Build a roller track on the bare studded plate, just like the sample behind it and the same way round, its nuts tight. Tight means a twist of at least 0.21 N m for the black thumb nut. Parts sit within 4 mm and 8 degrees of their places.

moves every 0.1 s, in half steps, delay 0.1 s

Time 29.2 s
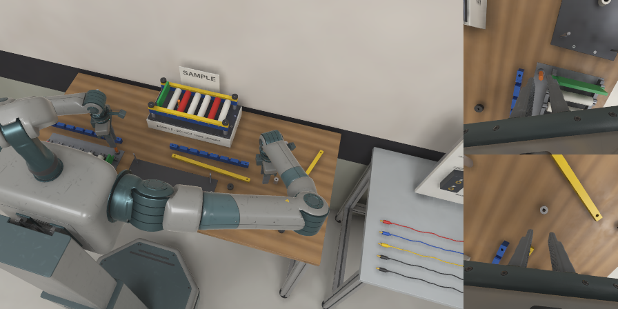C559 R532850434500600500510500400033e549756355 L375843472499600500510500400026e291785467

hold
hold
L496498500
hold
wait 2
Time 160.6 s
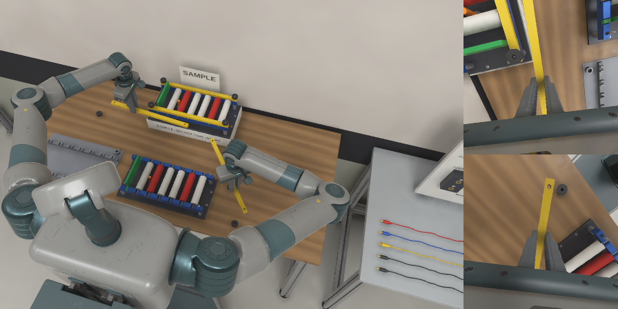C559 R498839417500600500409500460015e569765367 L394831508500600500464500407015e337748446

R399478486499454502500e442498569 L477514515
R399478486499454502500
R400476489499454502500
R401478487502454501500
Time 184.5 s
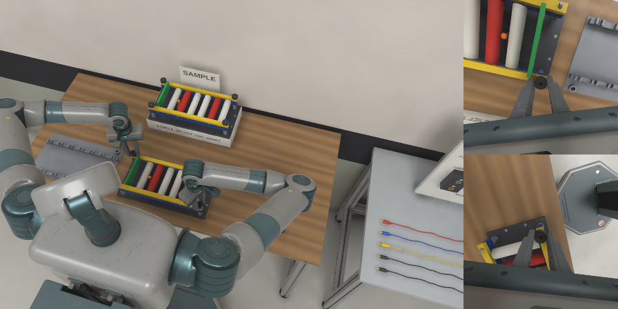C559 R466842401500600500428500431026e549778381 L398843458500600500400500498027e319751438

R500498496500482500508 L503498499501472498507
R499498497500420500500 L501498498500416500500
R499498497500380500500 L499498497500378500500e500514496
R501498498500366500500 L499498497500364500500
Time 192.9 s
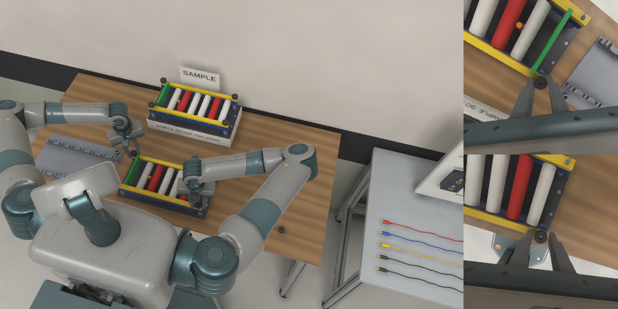C559 R466843401500600500600500499034e548753395 L398843459500600499405500469027e319752437

R502498496500436500466 L503498499501564498510
R502500496500510500500 L503498499500490500507
R501498498500574500500 L501498498500426500500e503508499
R501498498500620500500 L502498496500380500500
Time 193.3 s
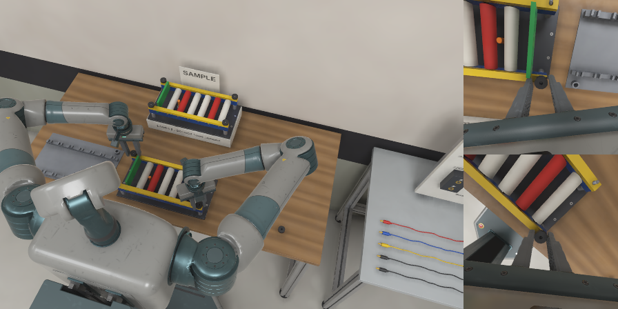C559 R466843401500600500596500527027e546748397 L398843459500600499400500497034e319751438

R501498498500636500500 L500498496500366500500
R501498498500638500500 L500498496500362500500
R501498498500638500500 L499496497499362502500e502516496
R501498498500638500500 L501498498499362502500
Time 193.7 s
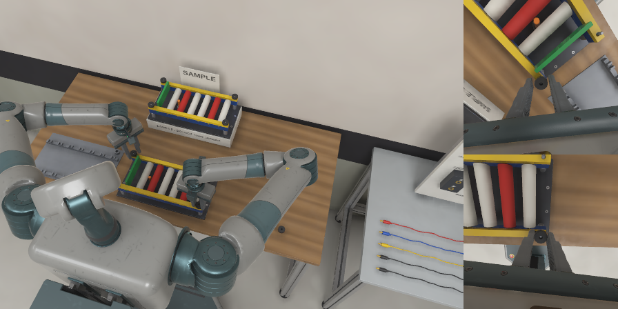C559 R466843401500600500587500451027e548756393 L398843459501600499431500428034e318754436

R501498498500638500500 L503496499499366502500
R501498498500638500500 L501500498502394501500
R501498498500638500500 L501498498502436501466
R501498498500638500500 L501498498500510500500
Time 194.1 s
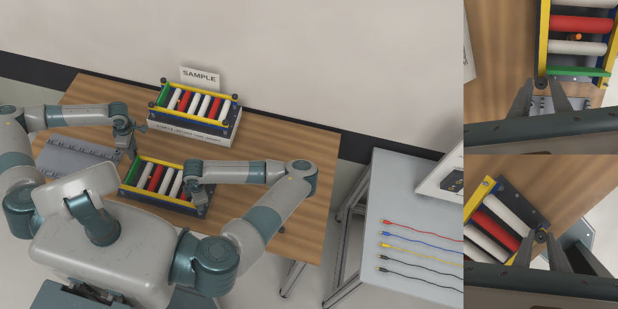C559 R466843401500600500524500403026e550766388 L398843459500600500496500400034e318757435

R501498498500638500500 L501498498500574500500
R501498498500638500500 L501498498500620500500
R501498498500634500500e493548474 L501498498500636500500e508478511
R501498498500606500500 L501498498500638500500
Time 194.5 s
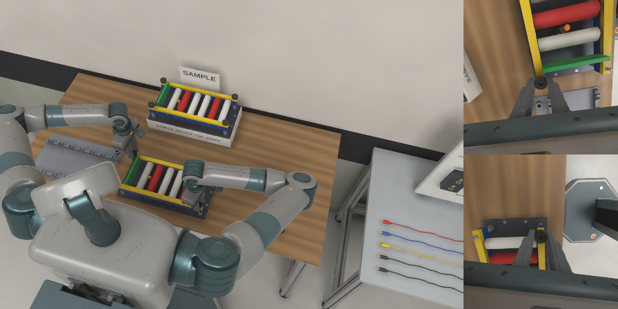C559 R466843401500600500446500416026e549776382 L398843459500600499457500410027e318756436

R500498496500564500510 L501498498501638498500
R500498496500490500508 L501498498501638498500
R500500496500426500500 L501498498501634498500e506476510
R501500498500380500500 L501498498501606498500
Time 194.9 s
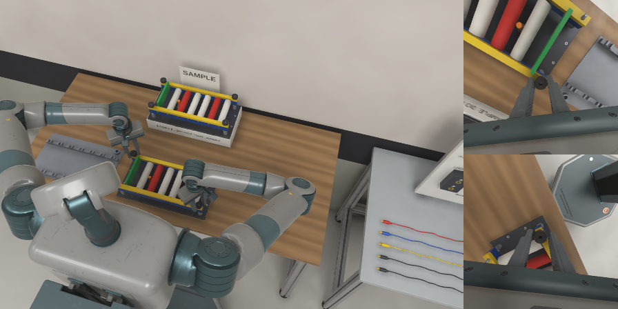C559 R466843401500600500424500435034e548780380 L398843459500600499405500469027e319752437

R501498498500366500500 L503498499501564498510
R501498498500362500500 L503496499500490500507
R501498498500362500500 L503496499502426501500
R501498498500362500500 L503496499502380501500
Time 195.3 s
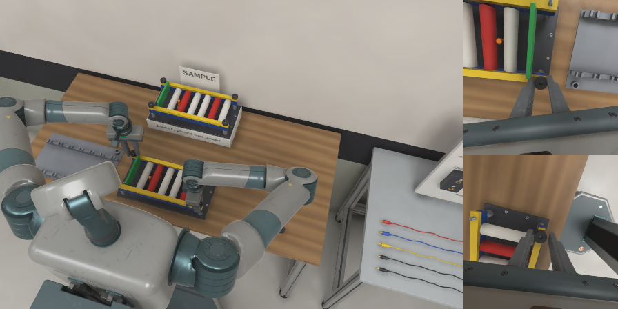C559 R466843401500600500492500400034e549772385 L398843459500600499400500498027e319750438

R501498498500362500500 L503496499502364501500
R502498496500362500500 L503498499500358500500
R502498496500362500500 L499498497500360500500e499522493
R502498496499362502500 L499498497500360500500
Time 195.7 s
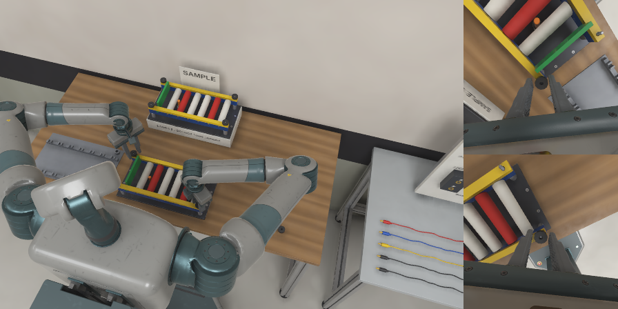C559 R466843401500600500568500426034e549763390 L398843459500600499431500428034e319754437

R499498497499362502500e492438528 L499498497502368501500
R501498498500362500500 L500500496500394500500
R501498498500368500500 L501498498500430500500
R501498498500406500500 L501498498500464500500
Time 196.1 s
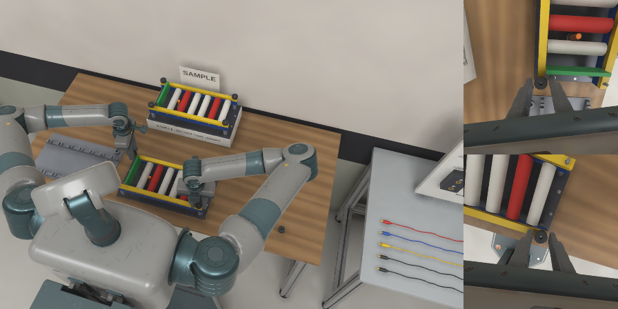C559 R466843401500600500600500499034e548753395 L398843459500600500496500400034e318757435

hold
hold
hold
hold
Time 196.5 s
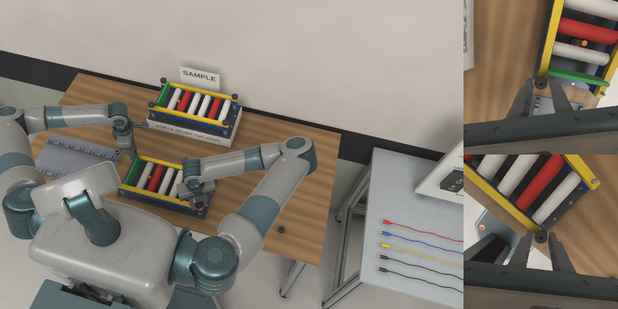C559 R466843401500600500595500530034e546748397 L398843459500600500507500400034e318758435

R501498498500488500500 L501498498500546500466
R501500498500484500466 L501498498500590500500e506482510
R501500498500524500500 L501498498500626500500
R501500498500576500500 L501498498500636500500
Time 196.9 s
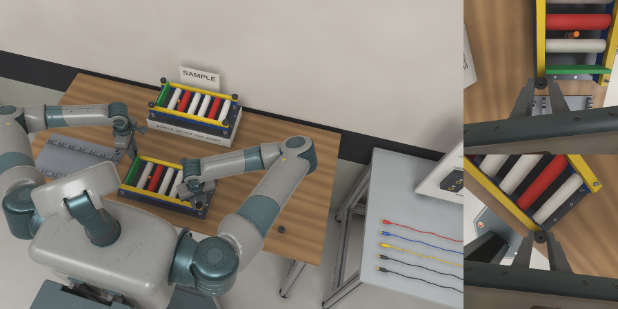C559 R466843401500600500594500535027e546747397 L398843459500600500476500403027e318757435

R499500497500620500500 L501498498500638500500
R499500497500634500500 L501498498501638498500
R499500497500640500500 L501498498501638498500e506478510
R499500497500640500500 L501498498501634498500
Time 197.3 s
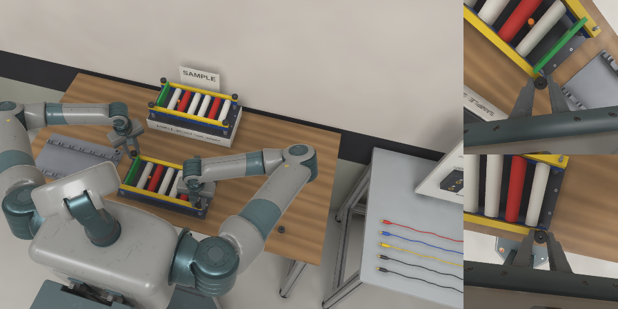C559 R466843401500600500596500471027e548754394 L398843459500600499413500450027e319753437

R499500497500640500500 L501496498501606498500
R501500498500638500500 L503496499501564498510
R501500498500638500500 L503496499501490498507
R501498498500638500500 L503496499502426501500
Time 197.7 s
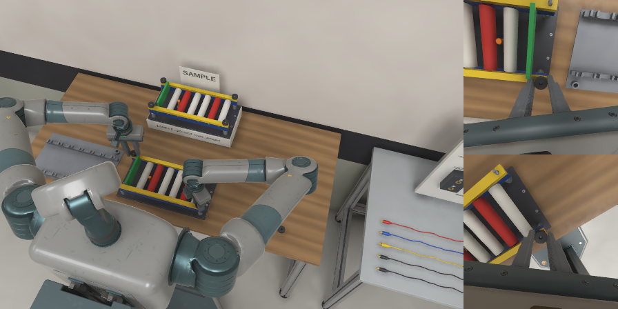C559 R466843401500600500543500410027e549763389 L398843459500600499400500505036e319750438

R501498498500638500500 L499500497500380500500
R501498498500638500500 L499498497500366500500e498516495
R501498498500638500500 L499498497500362500500
R499498497500634500500 L501498498500362500500
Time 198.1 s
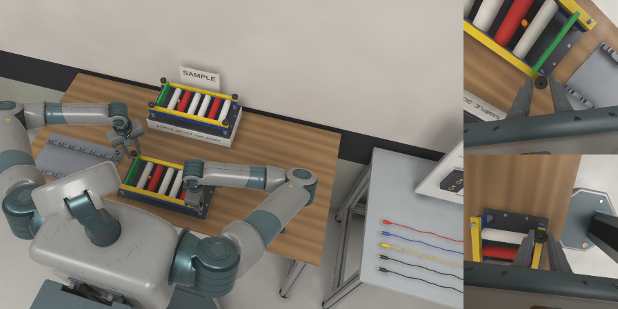C559 R466843401500600500464500407027e549773384 L398843459501600500418500443034e318753437

R501498498500606500500 L502498496499362502500
R499498497500564500510 L502500496499366502500
R499498497500490500507e503488506 L501498498500394500500
R500500496500426500500 L501500498500436500466
